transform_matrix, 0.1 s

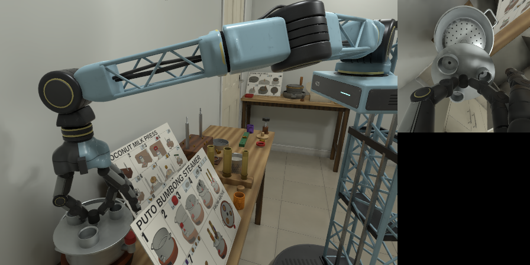R 854 425 246, -2 2 -100, -89 -47 0, 19, tips 0 -23 175, 30 99 175, 0 19 177, -30 95 176. Base. Camera 580 897 605, 4 -94 -34, -100 -4 -1
matrix: 0.465 -0.885 -0.016 0.854 -0.885 -0.465 0.021 0.425 -0.026 0.004 -1.000 0.246; gripper: 0.019; thumb: 0.000 -0.023 0.175; index: 0.030 0.099 0.175; middle: 0.000 0.019 0.177; ring: -0.030 0.095 0.176
base: 0.000 0.000 0.000

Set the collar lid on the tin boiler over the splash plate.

matrix: 0.466 -0.885 -0.015 0.857 -0.885 -0.466 0.022 0.421 -0.026 0.003 -1.000 0.247; gripper: 0.004; thumb: 0.000 -0.006 0.169; middle: 0.000 -0.008 0.165; ring: -0.030 0.094 0.176
